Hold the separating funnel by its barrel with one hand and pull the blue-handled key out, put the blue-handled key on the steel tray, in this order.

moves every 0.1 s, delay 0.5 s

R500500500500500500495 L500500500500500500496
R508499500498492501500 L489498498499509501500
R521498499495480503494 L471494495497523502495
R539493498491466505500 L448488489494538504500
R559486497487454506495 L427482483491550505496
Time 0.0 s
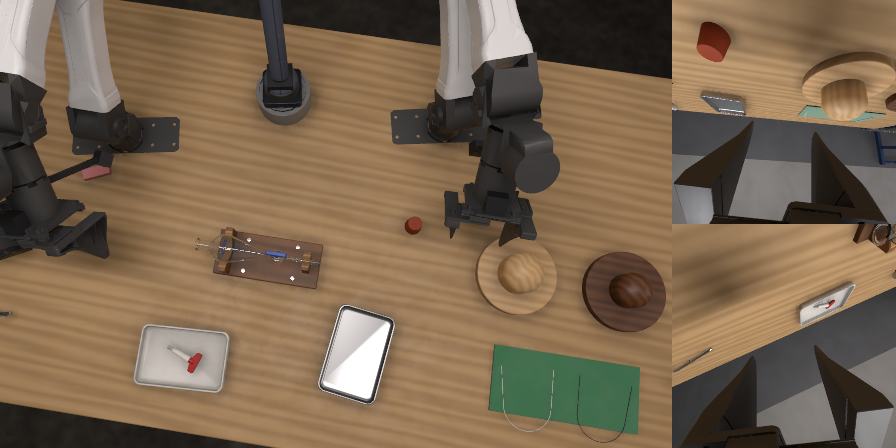C578 R403702281509572431596475486075 L556703287490564424598494482075

R574480498485446507500 L411476480489558506500
R584477499484443507495 L404473480487560507496
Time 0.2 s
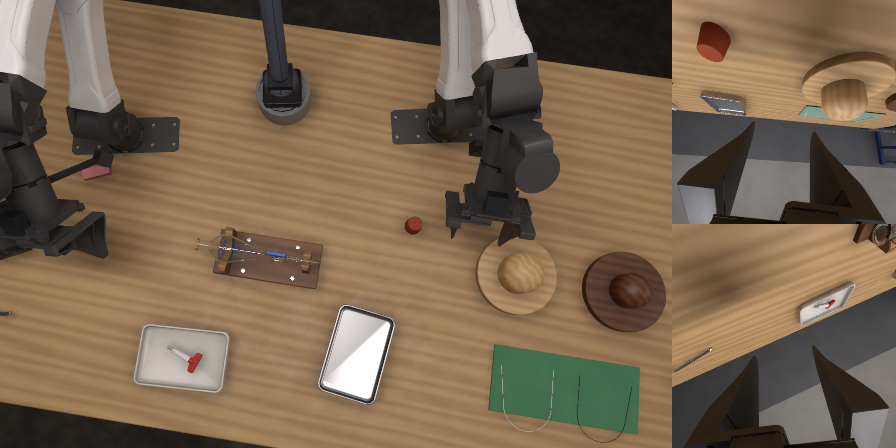C578 R403702281509572431596475486070 L556703287490564424598494482071

R588476500483441507500 L401476484488561508500
R590476500482441506494 L401482490489561508496
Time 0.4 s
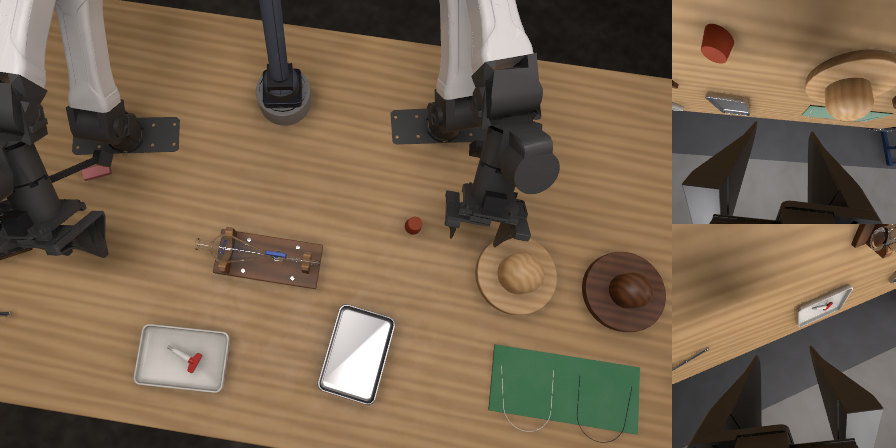C578 R405702281513571431597476493064 L554703287484564425597495475067

R588481501482441505500 L403491497492561509500
R587487503483442504495 L407499503495561509496
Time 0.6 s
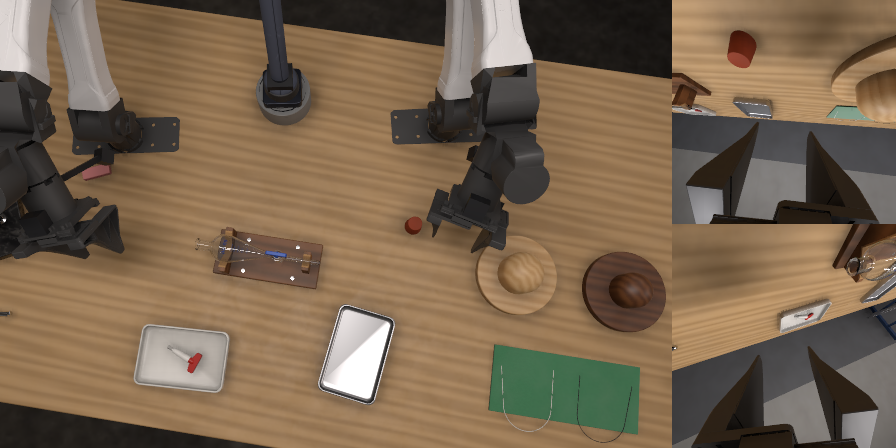C578 R413701281526569432596478515059 L544703285466563431589498454063

R579494501484447503500 L415505503497556509500
R569499497486454502495 L425509499498549508495
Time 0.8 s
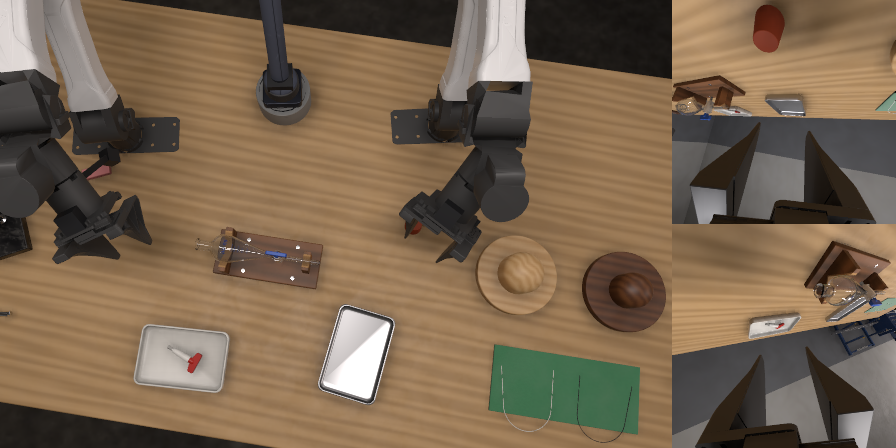C578 R426699282542567439589482542054 L530701283445560442572499431059

R555503495489464501500 L439511499497538508500
R541506495492475500500 L453512500496527507500
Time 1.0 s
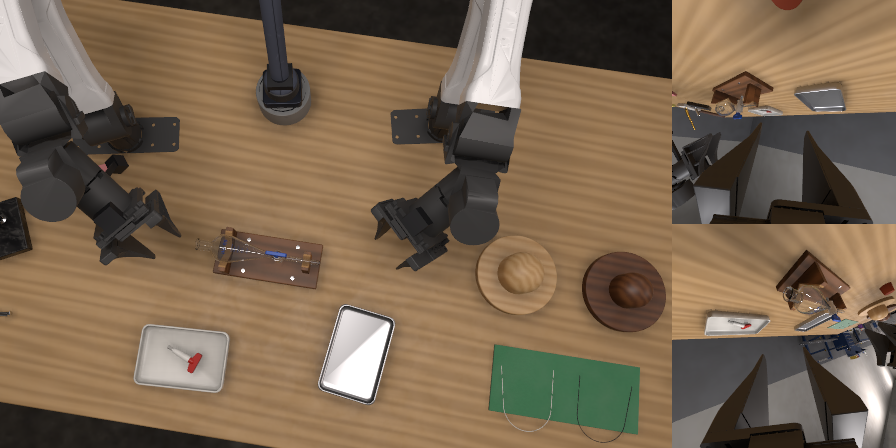C578 R439697283557566450573488567048 L516700282429557459550499413055

R528505496494483499500 L469509503496518506500
R519501497 L481504503
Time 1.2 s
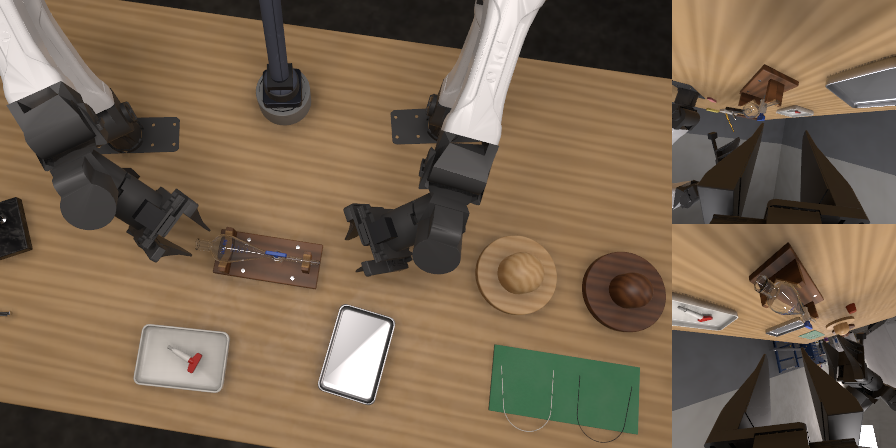C578 R451696284567565464553493585043 L502701282419555480523500403051

hold
R510493496
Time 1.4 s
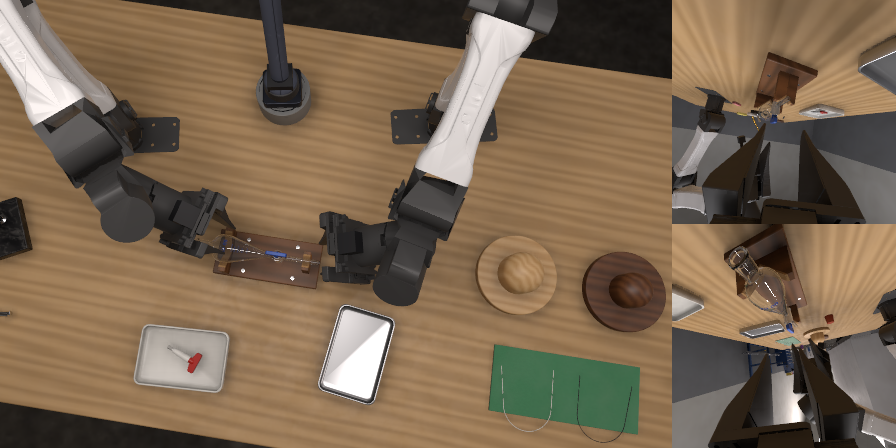C578 R461698285572566477533497594038 L491703280415553500500500400046

R509492496496497497500
L490499498499501504500
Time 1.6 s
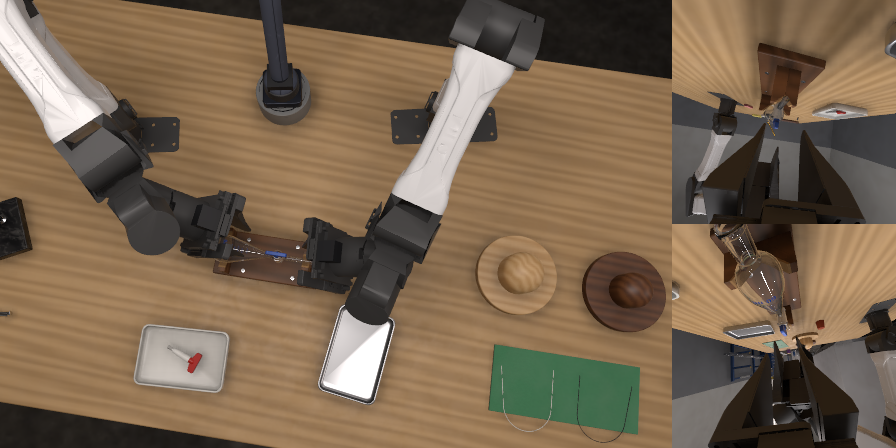C578 R466700284573567484522500598038 L484706280415551510488499401046

L486506500501499506500
L481512503502499507500
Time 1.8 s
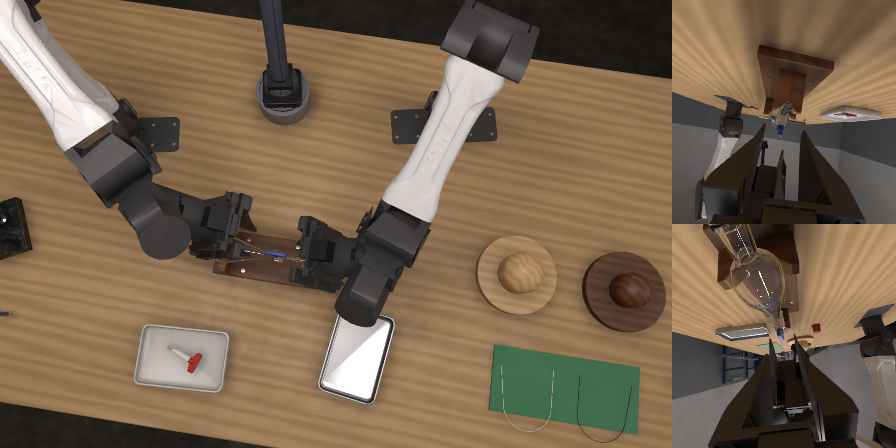C578 R467702285573567487518500598038 L483707282415550514483499401046

L480520509505499508500
L481522511506500507500
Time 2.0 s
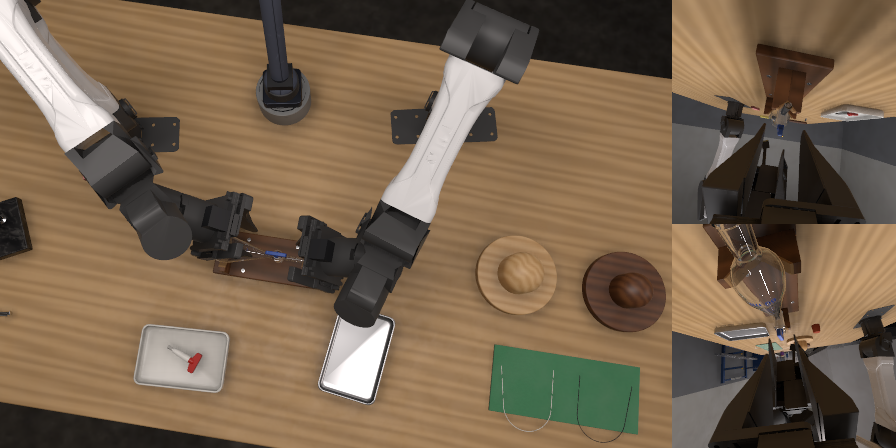C578 R468701285573567487517501599038 L482707282415550514483498402046

L482519510505500506500
L484515508504501506500
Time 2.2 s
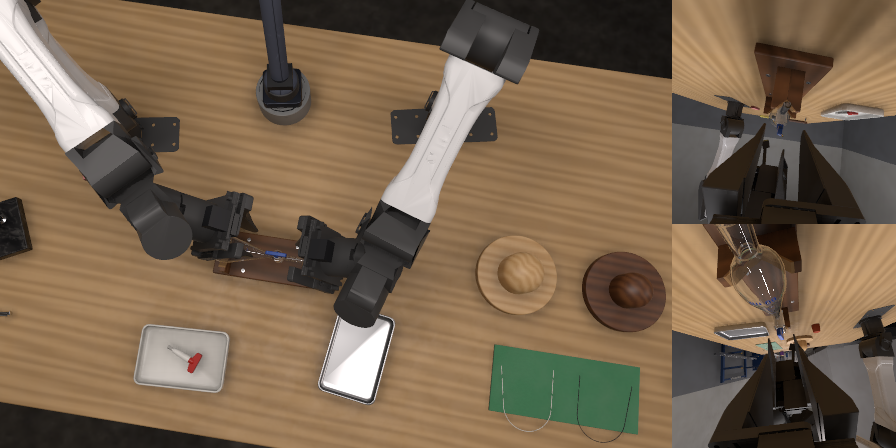C578 R468701285573567487517501599038 L482707281414550514483497402046

L486511507503501505500
L490509506503501504500
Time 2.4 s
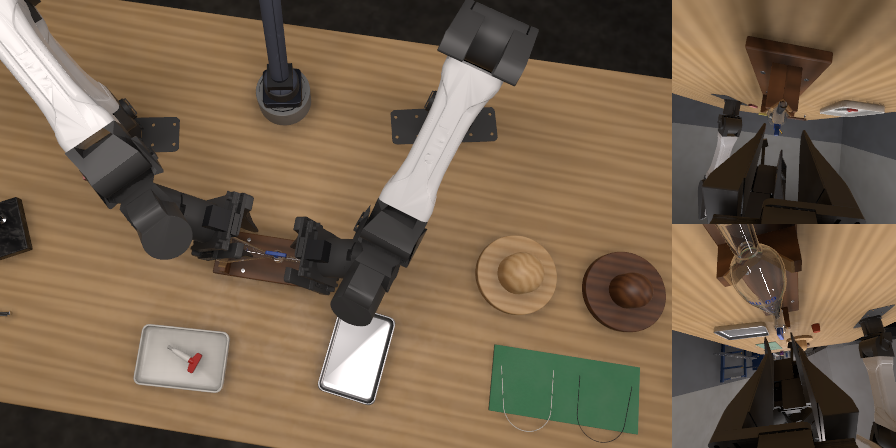C578 R468701285573567487517501599038 L480708281413547513483496401046

hold
hold
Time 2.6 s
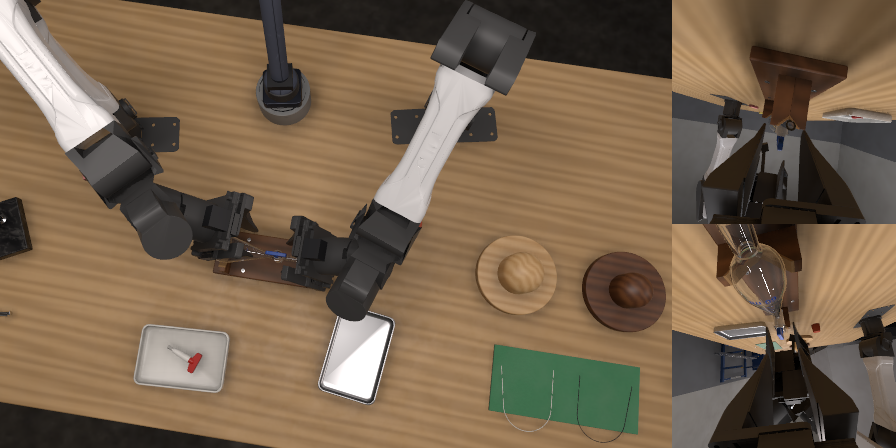C578 R468701285573567487517501599038 L478712283412545514484499401046

hold
R507494497 L498504505503501501486
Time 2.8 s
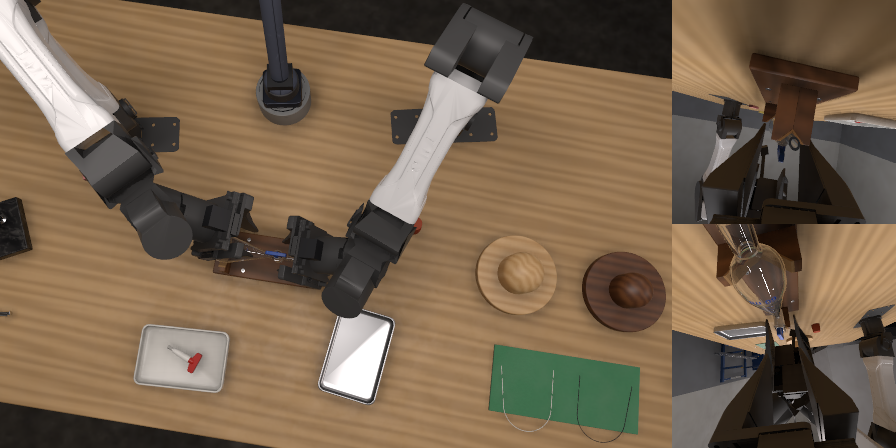C578 R468701285573567487517501599038 L476714284411543514484500401046

R509501495499499498500 L500502503502501501500
R512509494500500498500 L501499500501501501479
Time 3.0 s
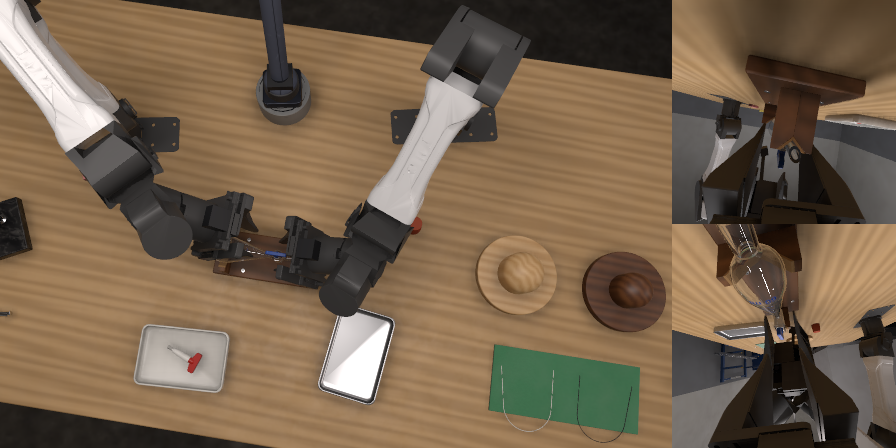C578 R468701285573567487517501599038 L475715285410542515484500401046

R514517494502500499500 L502498499
R515525495503501500500 L501498500501501501494
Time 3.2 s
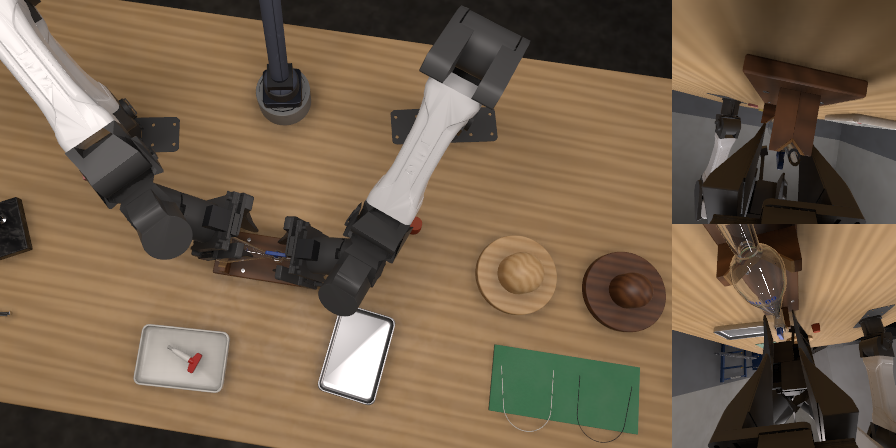C578 R468701285573566487517501599038 L474715284410541514484500401046

R513526497504501501500
R511526499504502501500 L500498501501502501493
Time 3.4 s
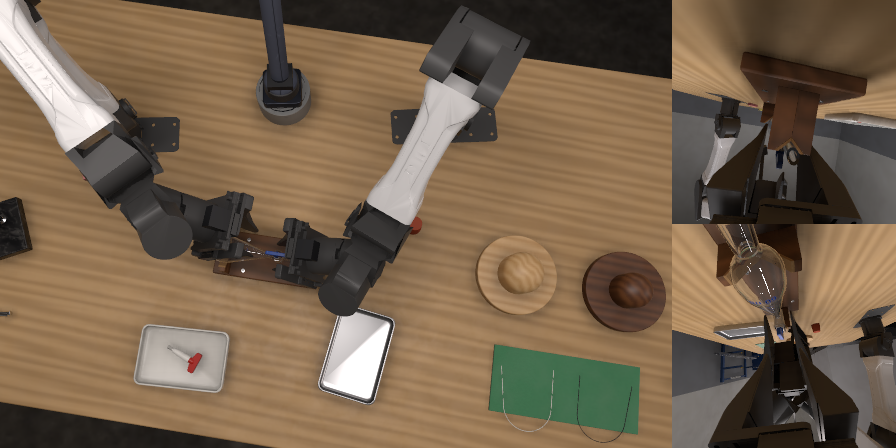C578 R468701284574566487517501599038 L474714284410541514484499401033

R509521499503502501500
R508516498502501501500
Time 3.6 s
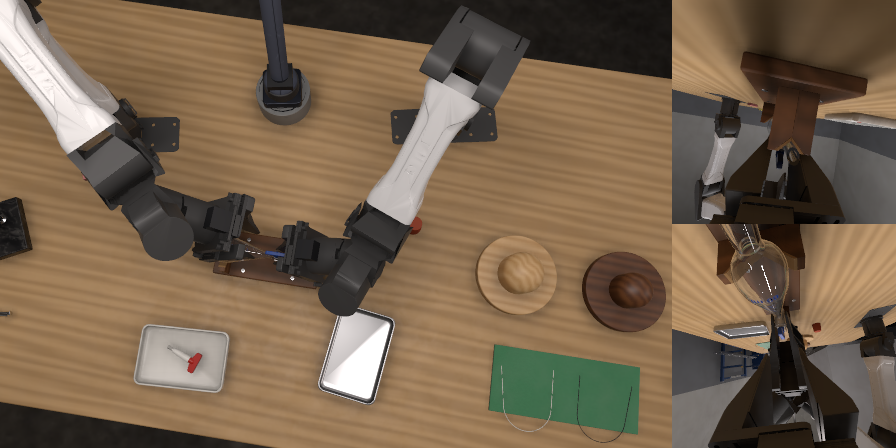C578 R469702284574566486517502599038 L474714284410541514485499401021

hold
hold
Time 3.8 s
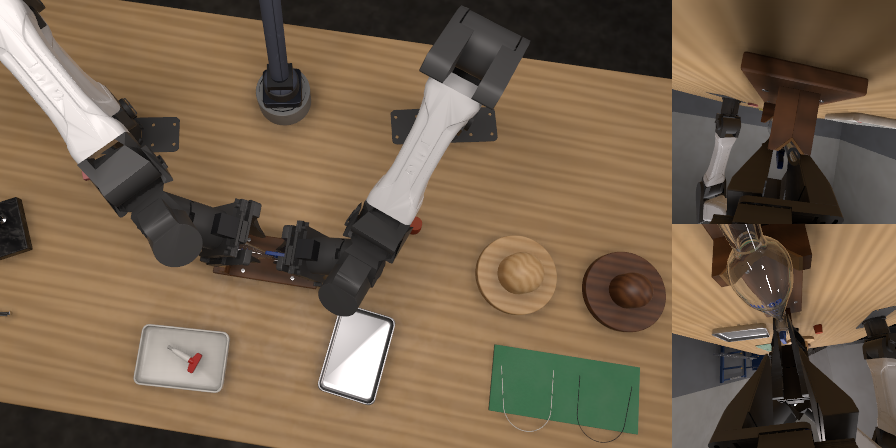C578 R471705283574566487517500599038 L474714284410541514485499401018

hold
hold
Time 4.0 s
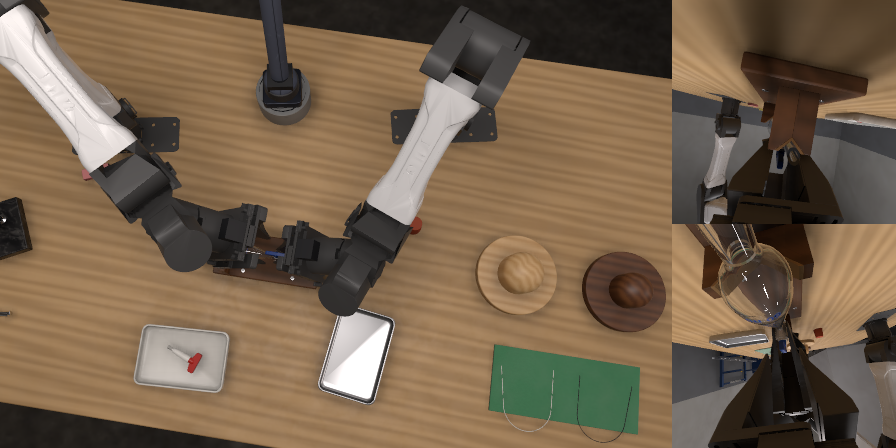C578 R472708283573567489517498599038 L474714284410541514484499401018

R504500497499501500488
R505497496498501499462
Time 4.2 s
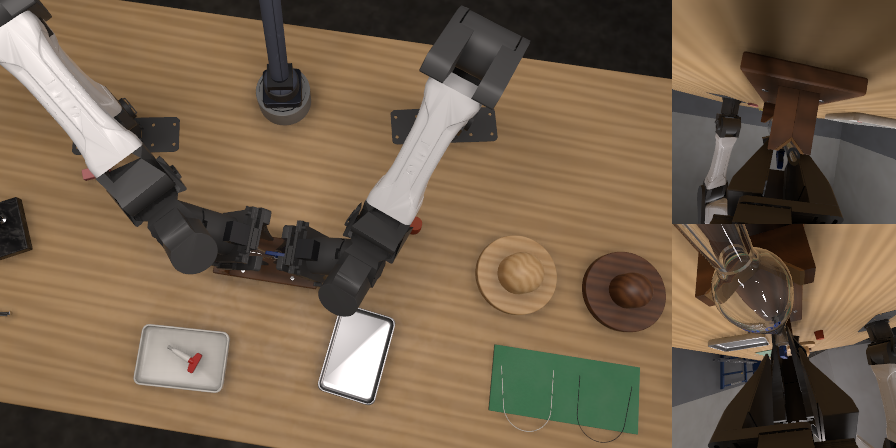C578 R473710283573568489517497598038 L474714284410541514484499401018

R506496495
hold
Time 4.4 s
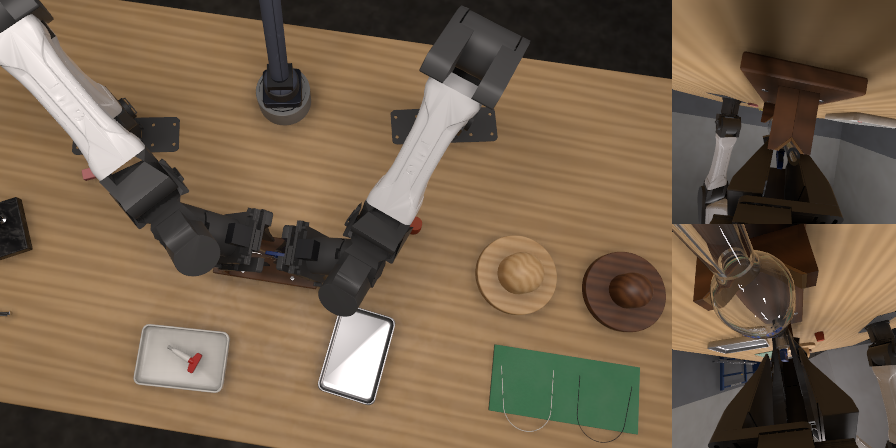C578 R473711282573568490517497598038 L474714284410541514484499401018

hold
hold
hold
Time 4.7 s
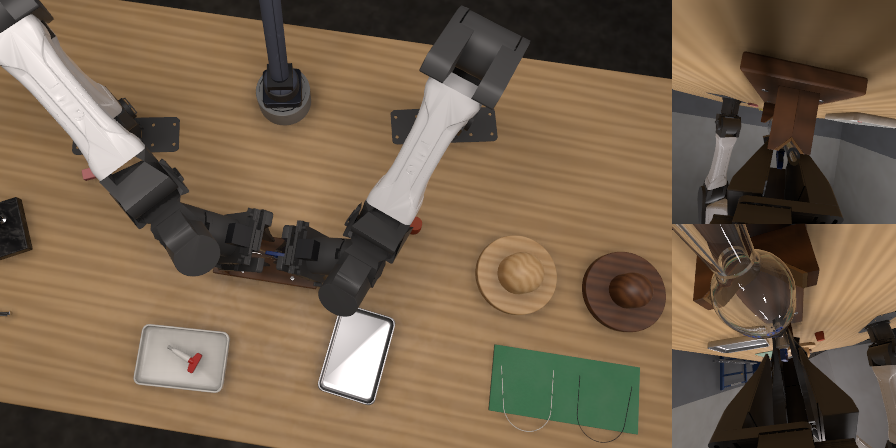C578 R473711282573568489517497598031 L474714284410541514484499401018

R507490496497500498500 L504508504504500497500
R508485496497500496500 L508516506506499494500
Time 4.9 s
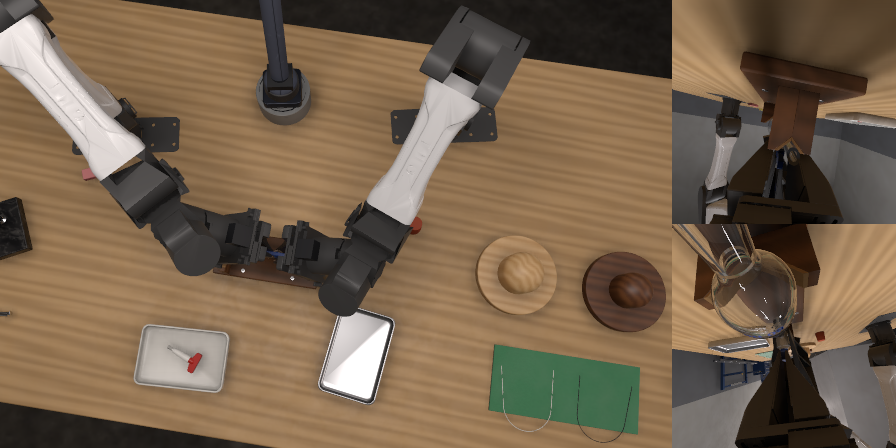C578 R473711282573568489518497598005 L474714284410541514484499401018

R508481496 L510519507507498493500
R507477498497499496500 L511521508508498492500
R505475500498500498500
R502474502499500499500
R500472504500500500500 L510520506
R498470505501500501500 L510520505507497492500
R498464504 L510519503506497492500
R499458504 L510519502504497492500
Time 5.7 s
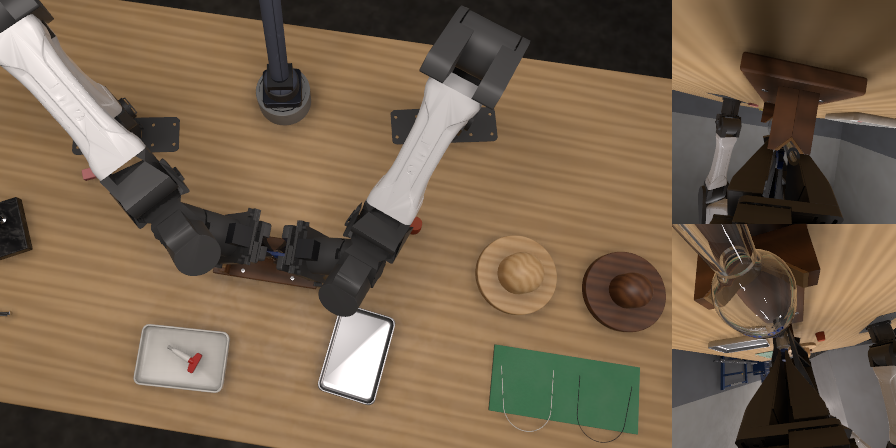C578 R473711282573568489518497598005 L475714284410541514484499401018

R500458503499500498500 L508515502
R500464502499500498500 L506512503503498495500
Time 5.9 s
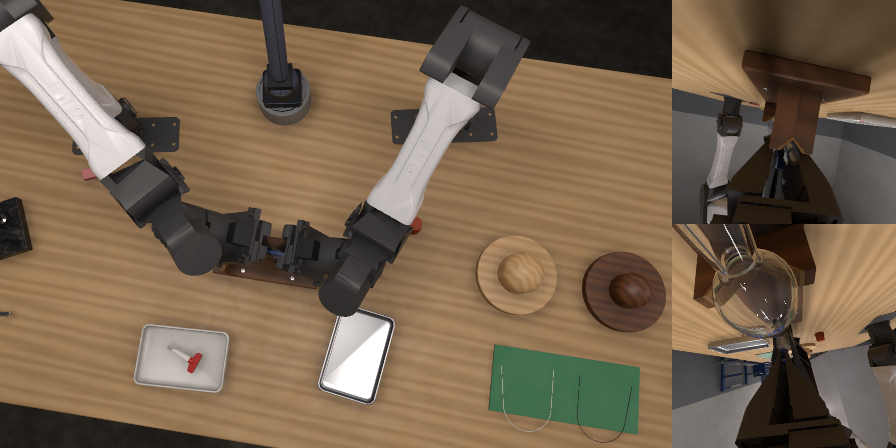C578 R473710283572569490518496598005 L474714284410540515483500401018

R500474503
R500482503
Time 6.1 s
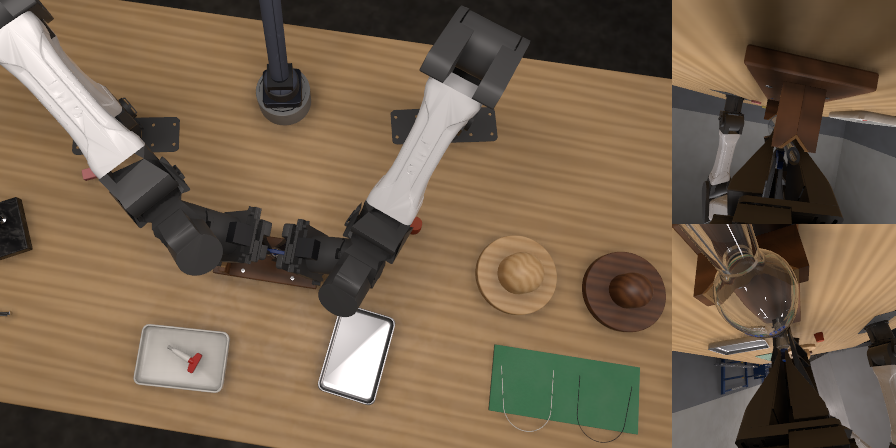C578 R473709283570570490518495598005 L474713285409539516482500402018

hold
hold
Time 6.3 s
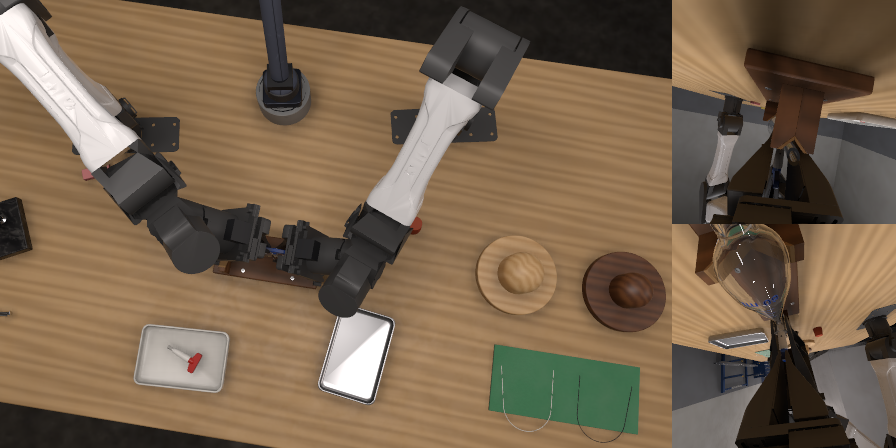C578 R473703283571569489518497598005 L474714284410540515483501401018

L503506502502499498500
L501502501500500500528
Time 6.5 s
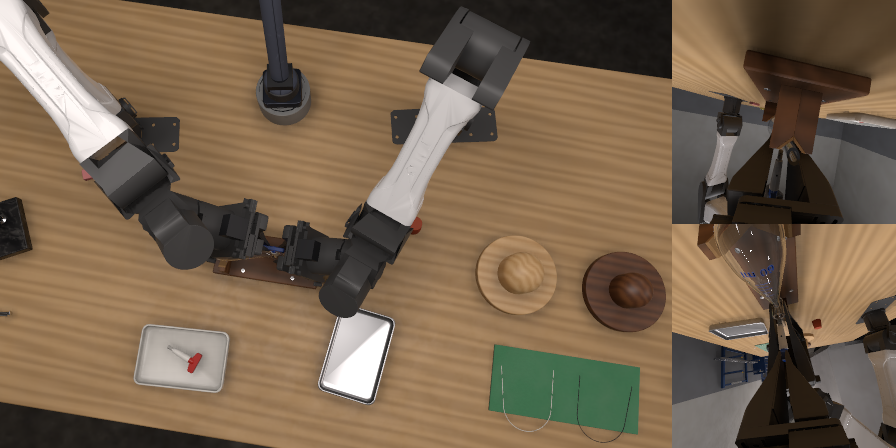C578 R473698282572568489518498598005 L474714284410541515483500401018

L500501501
hold
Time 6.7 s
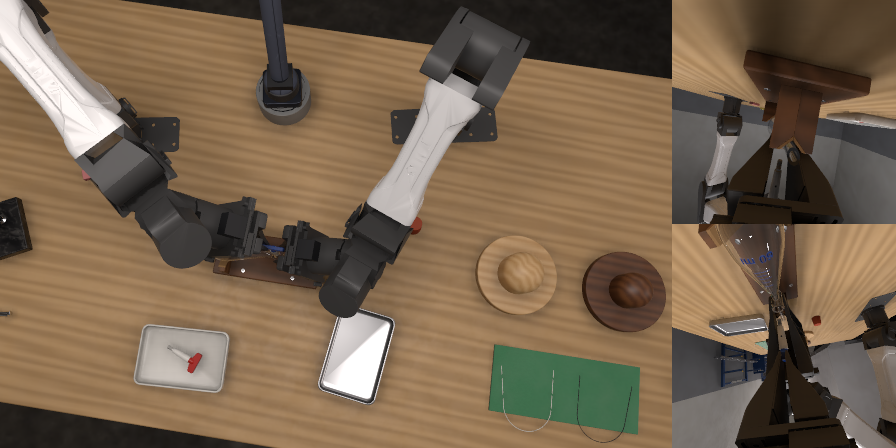C578 R473696282572568488518498598005 L474714284410541515483500401018

hold
L501501500501499499500
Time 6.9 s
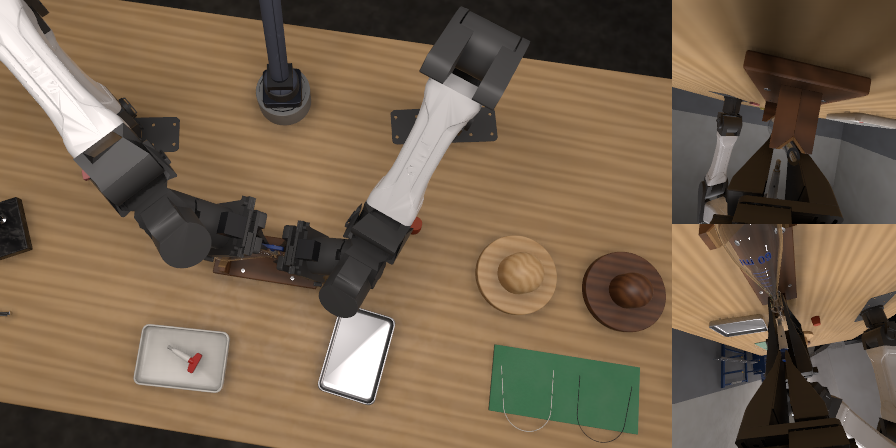C578 R473696283572569489518497598005 L474714284410541515483500401018

L503501497503492497500
L507501493505484495500
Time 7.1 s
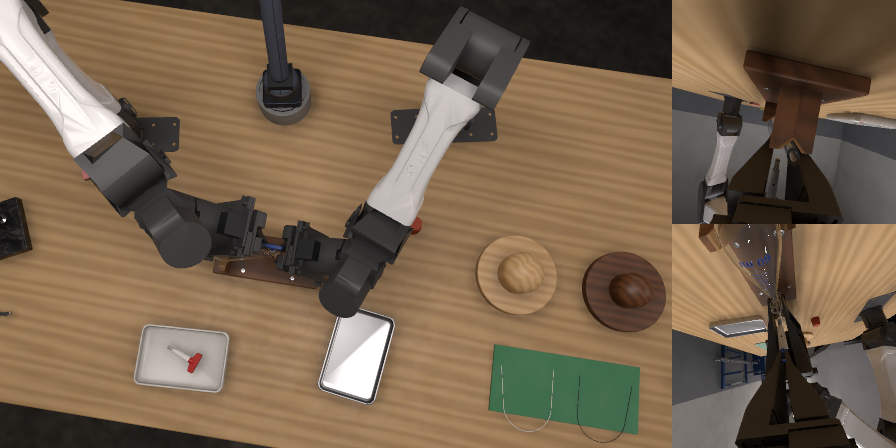C578 R473696283572569489518497598005 L474714284410540515484500401027

R500491502499500499500 L512500492508476492500
R499492502499499500500 L517496494511469489500
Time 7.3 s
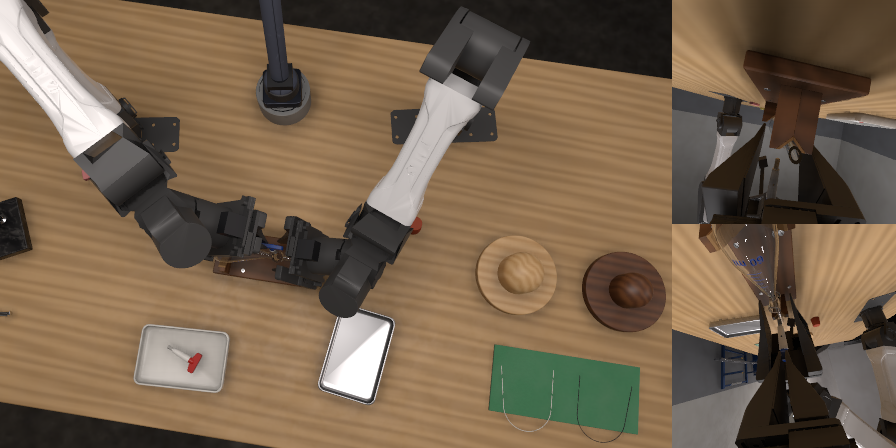C578 R473696283572569489518497598005 L474714284410540515483500401046

R496494499498498502500 L524491496513462487500
R494496495496496504500 L531488499515458484500
R494498492493493508500 L538483497515454485500
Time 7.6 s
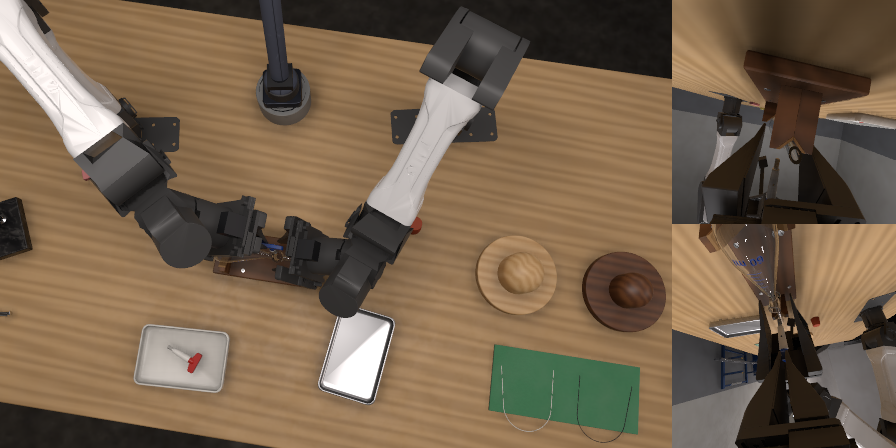C578 R473696283572569489518497598005 L474714284410541515484501401046

R496500491490490512500 L545479494516452485500
R499504488488487517500 L554479492516450485500
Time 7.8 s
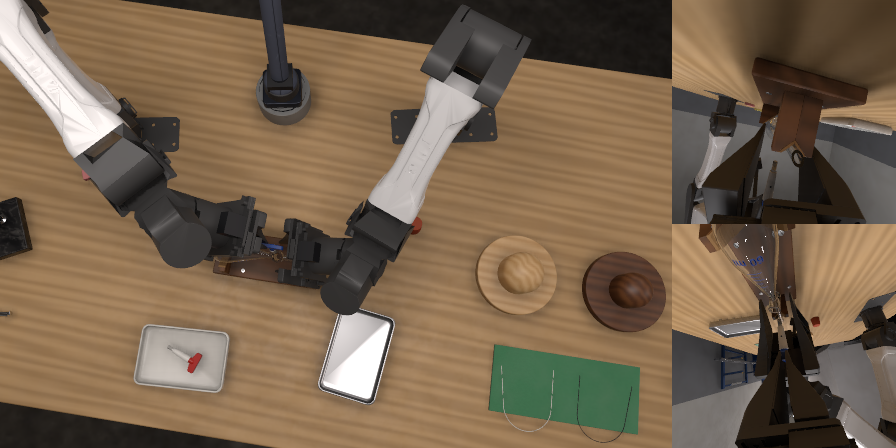C578 R473696283572569489518497598005 L476715284410543510491505401046

R502506485486484521500 L561480492517450485500
R508507481484480525500 L568480491516451485500
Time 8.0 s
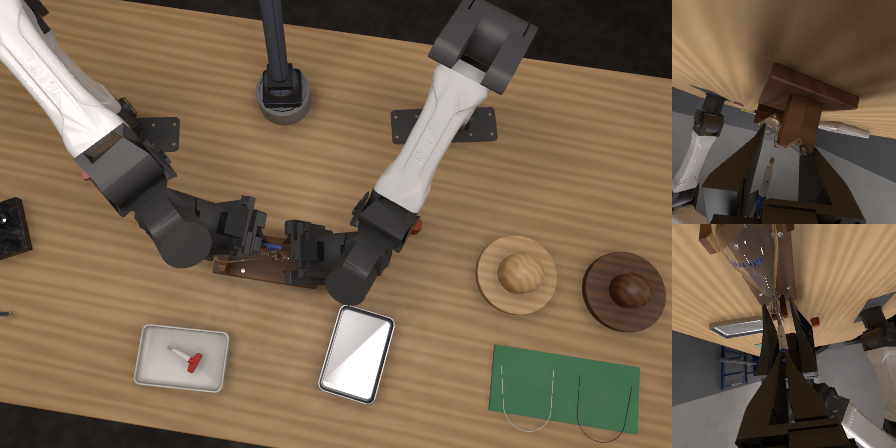C578 R473696283571570490518497598005 L478714284412548500505510401046

R514506475482477527500 L575476490515452485500
R520508470480474529500 L582475490513453486500
